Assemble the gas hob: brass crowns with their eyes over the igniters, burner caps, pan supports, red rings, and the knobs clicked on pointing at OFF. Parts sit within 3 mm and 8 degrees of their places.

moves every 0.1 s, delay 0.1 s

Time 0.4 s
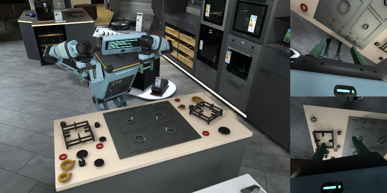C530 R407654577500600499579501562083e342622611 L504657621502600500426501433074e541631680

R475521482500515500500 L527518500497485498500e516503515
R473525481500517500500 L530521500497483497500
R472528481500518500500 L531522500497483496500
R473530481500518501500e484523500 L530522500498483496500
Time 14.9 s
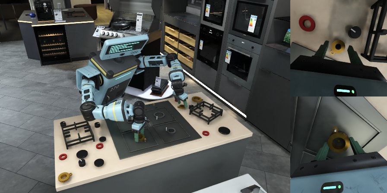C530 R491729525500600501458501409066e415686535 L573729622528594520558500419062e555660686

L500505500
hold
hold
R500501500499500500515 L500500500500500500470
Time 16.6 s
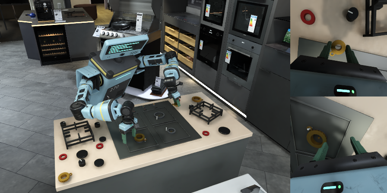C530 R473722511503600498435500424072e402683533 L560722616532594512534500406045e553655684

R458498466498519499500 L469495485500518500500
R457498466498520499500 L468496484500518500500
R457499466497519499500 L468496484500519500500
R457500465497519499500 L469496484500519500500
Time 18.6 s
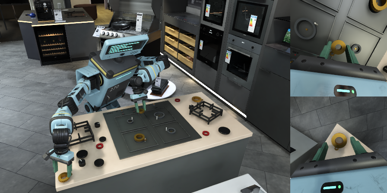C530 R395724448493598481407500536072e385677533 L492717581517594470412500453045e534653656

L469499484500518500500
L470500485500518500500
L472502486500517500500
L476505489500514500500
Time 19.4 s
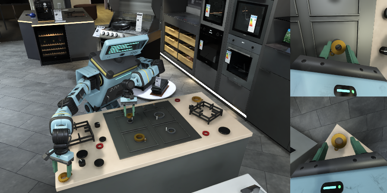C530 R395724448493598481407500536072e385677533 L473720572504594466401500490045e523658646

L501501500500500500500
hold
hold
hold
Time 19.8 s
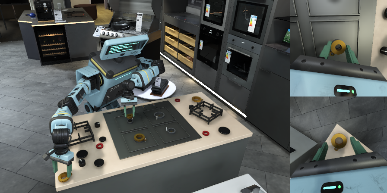C530 R395724448493598481407500536072e385677533 L474720571503594466400500490045e524659646

L500504500
L501510500
L501514500
L501514500
L500513500
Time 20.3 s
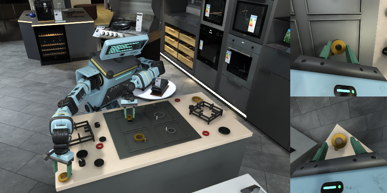C530 R395724448493598481407500536072e385677533 L474724571503594466401500490045e524661646

L500511500
L500507500
L500503500
L500501500
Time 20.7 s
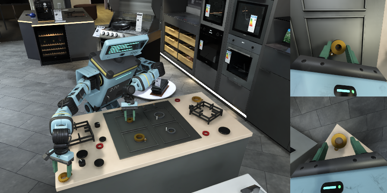C530 R395724448493598481407500536072e385677533 L474729571503594466400500490045e524663645

hold
hold
R501507500500501500500
R501513500
R500516499
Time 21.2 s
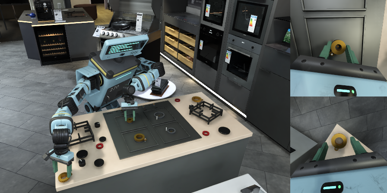C530 R395725448493598481407500536072e385678533 L474729571503594466400500490045e524663645

R500515499
R500510500
R500504500
hold
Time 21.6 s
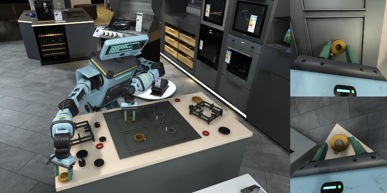C530 R396731448493598481407500537072e385680533 L474729571503594466400500490045e524663645

R500500500501500500470 L500501500500500500515
hold
hold
hold
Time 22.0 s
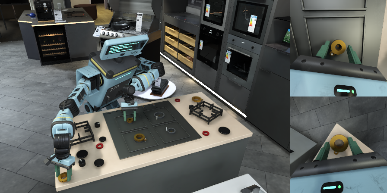C530 R396731448493598482407500537056e386680533 L474729571503594466400500490060e524663645

hold
hold
R500494501 L501493501500499500500
R503487502499499500500 L504487502500498500500
R513482508499495500500 L515484509501493500500
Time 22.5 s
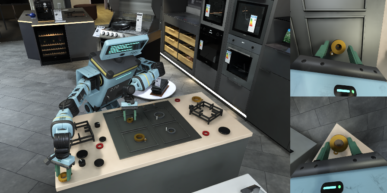C530 R396729448493598482407500536055e386680533 L474727571504594466401500489060e524663645

R524480516500490500500 L526487516502487500500
R535485523501486500500 L534491520503484501500
R543491528501484500500 L538495522503482501534
R545494530501483500500e489498503 L539498523503481501500e521491521
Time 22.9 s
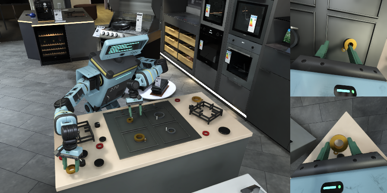C530 R407722455495598481402499521055e378679535 L486723579509595470405500470060e530659651

R546495530501482499500 L540498524503481501500e520492522
R545495530501482499500 L540498524503481501500e520495523
R546495530500482500500 L540499523503481502500e519495524
R546495529500482500500 L539499523503481502500e518497524
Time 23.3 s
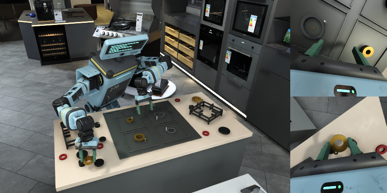C530 R427720468501598480400500494055e375679535 L503722589515596477417500444094e539656660

R545495529501482499500 L539498523503481502500e517499524
R545495529501482499500 L539500524503481502500e516498525
R546495530500482500500 L540499524502481502500e516499527
R546496530500482500500 L540499523502481502500e515500527
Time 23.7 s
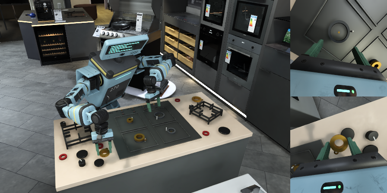C530 R446718481506598481405500468055e380679534 L520721599518597486437500423094e547655671

R545497530500483500500 L540501523502481503500
R545496529500483500500 L540500523502481502500
R545497529501482500500 L540501524502481502500
R545497530501482500500 L539500523501480503500
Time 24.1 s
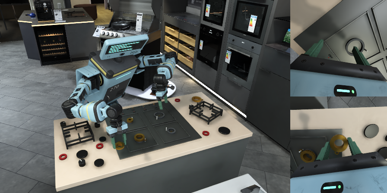C530 R466717494510598483417499444055e390680533 L537721610517598493461500408094e553655683

R545498529500482500500 L539500523501481503500
R545498530500482499500 L540501524501481503500e507501525
R545498529500483499500 L540501524500481503500
R544498529500483500500 L539501523500481502500
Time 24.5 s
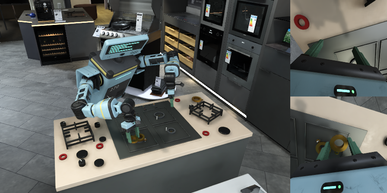C530 R486716507515598487435500424055e404681533 L554722620513599499490500401094e557657695

R545498529500482500500 L539501523500481502500
R545499530500482500500 L539502524500481503500
R544499529500483500500 L539502524500481503500
R545499529500482499500 L540503523499481503500
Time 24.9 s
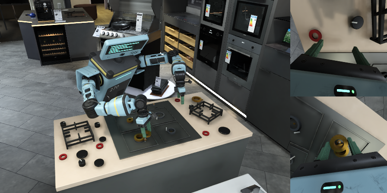C530 R505715520517598492458500409055e420681535 L571722630509600502518500402094e559659704

R545499530500482499500 L540503523499481503500e502504513
R545500530500483500500 L539503524499481502500e501502513
R545500529500483500500 L539503524499481502500
R544501529500483500500 L539504524499481502500
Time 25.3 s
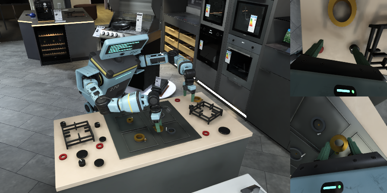C530 R522715531519598496480500402055e438679542 L586723639505600502543500410094e560661711

R542500527499483499500 L538502522498482502500
R534503522499486499500 L531502519498485502500
R524505516500490500500 L523502514499489501500
R514507509500495500500 L514501508500493500500
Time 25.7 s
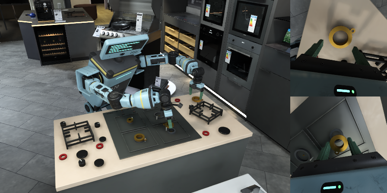C530 R541717543520598501506500400055e454677554 L603725650500600500566500425094e560664713

R505508504500498500500 L507500504500497500500
R501507500 L502500501500499500500
L500500500
hold
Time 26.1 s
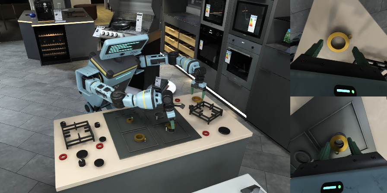C530 R544720545519598502510500400055e458678558 L606725651500600500570500429094e560665713

hold
R500504500500503500500
R500508499500507500500
R500512499500507500500
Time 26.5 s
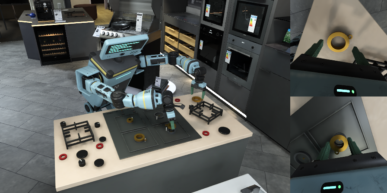C530 R544721545519598501506500400055e458678558 L606725651500600500570500428094e560665713

R500513499500505500500
R499514499
R500511500
R500508500
